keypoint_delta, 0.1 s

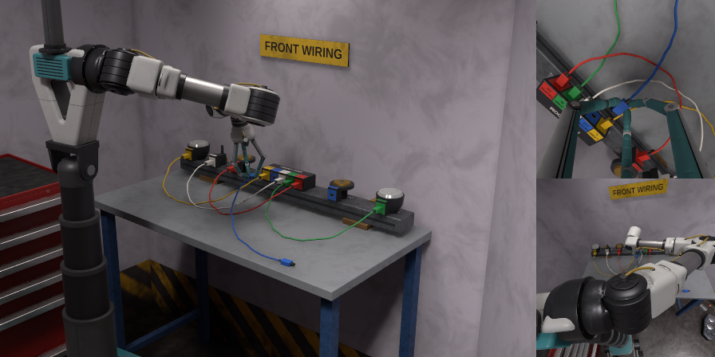R -63 757 2256, 15 97 18, -93 8 35, 15, tips 0 -17 199, 9 8 197, -9 9 198. Base. Camera 885, 0 32 95, 100 0 0

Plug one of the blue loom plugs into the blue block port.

R530518528491501498521499492t500513496i490492496m511490495 B500500500
